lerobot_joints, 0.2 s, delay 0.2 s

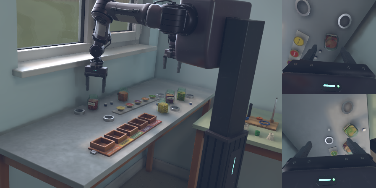R joints 96 46 -117 63 -71 14 19, 573 -397 999, 0 0 -100, -100 0 0, 110. L joints 93 22 -125 67 -58 16 87, 581 187 936, 0 -1 -100, 78 62 -1, 74. Torso joints 855. Base. Camera -722 1136 1421, 68 -67 -29, -68 -73 9
{"right_j1.pos": 95.8, "right_j2.pos": 46.0, "right_j3.pos": -117.1, "right_j4.pos": 63.4, "right_j5.pos": -70.5, "right_j6.pos": 13.7, "right_j7.pos": 19.0, "right_grip.pos": 100, "left_j1.pos": 92.7, "left_j2.pos": 21.5, "left_j3.pos": -125.3, "left_j4.pos": 66.5, "left_j5.pos": -58.3, "left_j6.pos": 15.6, "left_j7.pos": 86.9, "left_grip.pos": 67, "t1.pos": 854.8, "forward.pos": 0.0, "left.pos": 0.0, "turn_left.pos": 0.0}

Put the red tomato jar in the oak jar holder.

{"right_j1.pos": 95.9, "right_j2.pos": 46.0, "right_j3.pos": -117.1, "right_j4.pos": 63.4, "right_j5.pos": -70.7, "right_j6.pos": 13.8, "right_j7.pos": 19.0, "right_grip.pos": 100, "left_j1.pos": 91.3, "left_j2.pos": 21.6, "left_j3.pos": -124.5, "left_j4.pos": 64.2, "left_j5.pos": -59.0, "left_j6.pos": 15.1, "left_j7.pos": 81.3, "left_grip.pos": 67, "t1.pos": 853.4, "forward.pos": -0.2, "left.pos": 0.1, "turn_left.pos": 0.0}
